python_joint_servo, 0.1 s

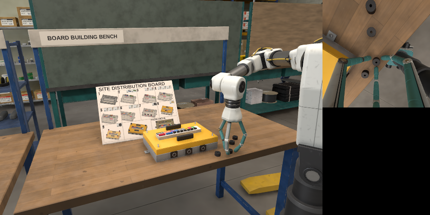R joints 86 47 -103 128 -104 79 105, 317 -118 14, -1 0 -100, -93 37 0, 36, tips 0 -24 199, 21 12 199, -21 12 200. Torso joints 379. Base. Camera -21 723 497, 63 -72 -30, -76 -65 -3
arm.servo_j([1.497, 0.822, -1.804, 2.243, -1.815, 1.384, 1.828])
arm.gripper.move(0.036)
arm.move_thumb(0.000, -0.024, 0.199)
arm.move_index(0.021, 0.012, 0.199)
arm.move_middle(-0.021, 0.012, 0.200)
torso.move(0.379)
base.move(0.000, 0.000, 0.000)

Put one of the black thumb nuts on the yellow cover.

arm.servo_j([1.496, 0.822, -1.804, 2.243, -1.816, 1.383, 1.829])
arm.gripper.move(0.035)
arm.move_index(0.020, 0.012, 0.199)
arm.move_middle(-0.020, 0.011, 0.200)
